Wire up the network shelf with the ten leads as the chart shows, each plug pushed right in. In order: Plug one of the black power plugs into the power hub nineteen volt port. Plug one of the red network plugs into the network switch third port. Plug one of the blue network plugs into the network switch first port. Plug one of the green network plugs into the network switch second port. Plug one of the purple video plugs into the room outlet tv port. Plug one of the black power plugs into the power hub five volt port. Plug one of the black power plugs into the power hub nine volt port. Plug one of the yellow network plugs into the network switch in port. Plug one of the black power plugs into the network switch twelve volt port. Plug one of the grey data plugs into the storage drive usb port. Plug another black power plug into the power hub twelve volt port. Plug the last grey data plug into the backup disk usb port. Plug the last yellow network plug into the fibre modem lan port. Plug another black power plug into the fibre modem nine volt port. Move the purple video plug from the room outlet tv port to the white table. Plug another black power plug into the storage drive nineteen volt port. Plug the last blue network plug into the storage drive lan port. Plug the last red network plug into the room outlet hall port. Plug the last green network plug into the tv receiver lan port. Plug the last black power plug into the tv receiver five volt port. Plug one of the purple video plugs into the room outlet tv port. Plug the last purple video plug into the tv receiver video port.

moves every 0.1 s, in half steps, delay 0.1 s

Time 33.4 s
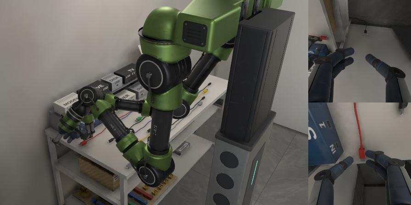C531 R426732561487599501575511434025t500478646i512520647m488520647e533679547 L419698504465590525442500419024t500521645i512480647m488480647e509689457

R501528496
R501538496500498498500
R501542496
R502538498500498500500
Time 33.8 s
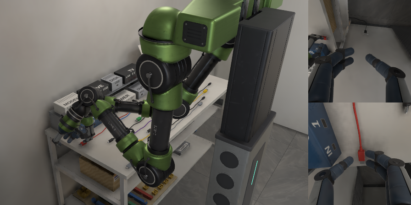C531 R426736560487599501575510435025t500478646i512520647m488520647e533679546 L419698504465590525442500419024t500521645i512480647m488480647e509689457

R502532498t500505500i500495500m500495500
R504520501t500506500i500494500m500494500
Rt500506500i500494500m500494500
R504506501t500506499i500495500m500494499
